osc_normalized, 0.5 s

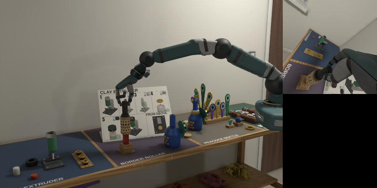R 787 224 1046, 0 0 -100, 96 27 0, 11, tips 12 28 125, 18 63 125, 7 45 69. Base. Camera 431 1407 1328, 22 -96 -19, -98 -22 -2

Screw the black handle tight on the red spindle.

[0.000, 0.000, 0.000, 0.000, 0.000, 0.000, 0.63, -0.050, -0.118, 0.021, 0.004, 0.119, 0.020, 0.000, 0.000, 0.000, 0.000, 0.000, 0.000]
